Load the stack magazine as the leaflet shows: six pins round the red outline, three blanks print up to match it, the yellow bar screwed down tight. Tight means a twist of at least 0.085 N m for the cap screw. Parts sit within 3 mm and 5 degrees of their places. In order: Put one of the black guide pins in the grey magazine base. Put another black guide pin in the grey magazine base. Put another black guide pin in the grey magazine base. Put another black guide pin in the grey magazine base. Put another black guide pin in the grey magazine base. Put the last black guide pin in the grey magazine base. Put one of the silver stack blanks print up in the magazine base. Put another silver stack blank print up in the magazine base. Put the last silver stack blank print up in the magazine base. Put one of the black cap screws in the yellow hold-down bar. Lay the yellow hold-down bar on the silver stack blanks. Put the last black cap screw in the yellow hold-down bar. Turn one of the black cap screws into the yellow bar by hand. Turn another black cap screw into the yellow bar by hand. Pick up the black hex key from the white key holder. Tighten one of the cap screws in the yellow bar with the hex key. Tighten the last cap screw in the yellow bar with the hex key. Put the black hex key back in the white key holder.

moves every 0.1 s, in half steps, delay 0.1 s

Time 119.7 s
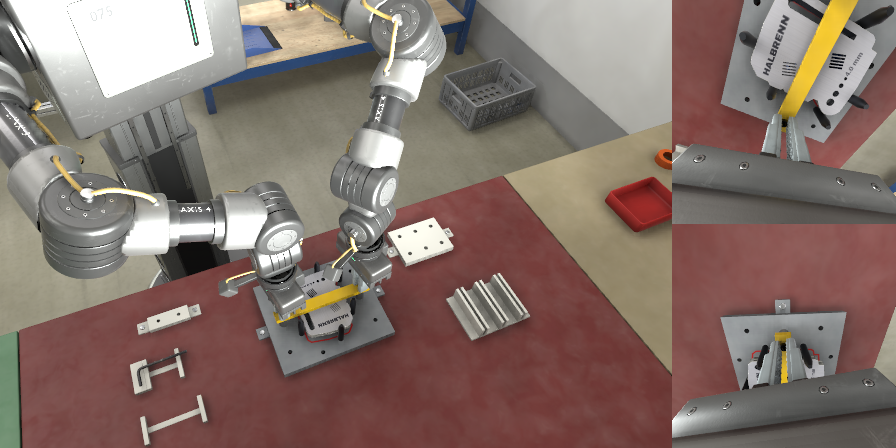C552 R479714364499600500455500589009e427621345 L516714380500600501455500590009e531607426

R500500500500608500500 L497498500501608502500
R500500500500568500500 L497498500501570502500
R500500500500526500500 L497498500500526500500
hold
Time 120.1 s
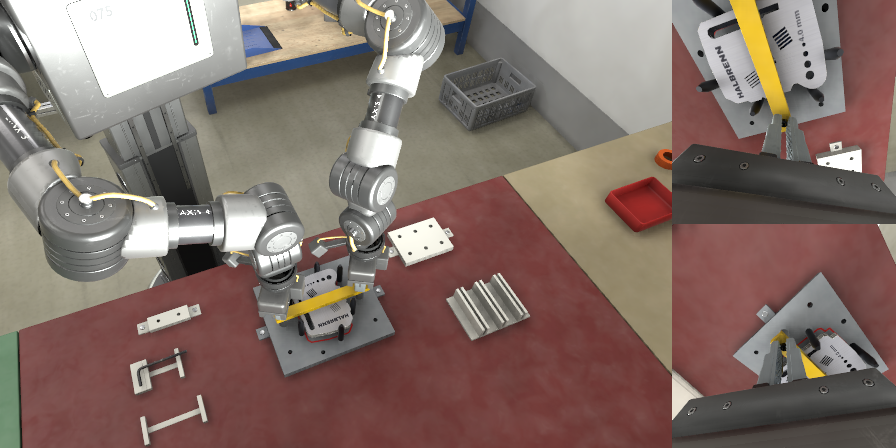C552 R479714364500600500516500599009e426622345 L516714380500600500516500599009e529604425

hold
R500500500500452500510e507484502 L497498500500452500510
R500500500502406499500 L497498500500404500500
R500500500502386499500 L497498500498384501500
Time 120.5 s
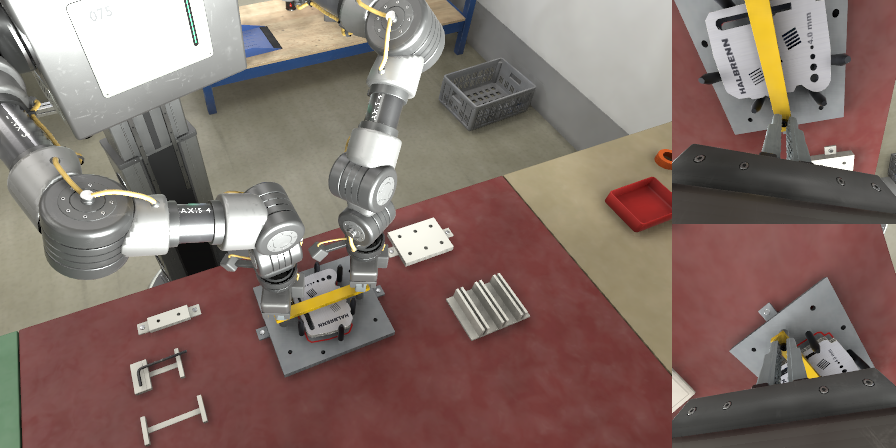C552 R479714364499600500494500600017e427621346 L516714380501600501495499600009e530604425

R498498501499384498500e507468502 L500498500498382501500
R498498501499386498500 L503500500500384500500
R500498500500384500500 L501500502500384500500
R500500500502384499500e513466508 L500500500500384500500
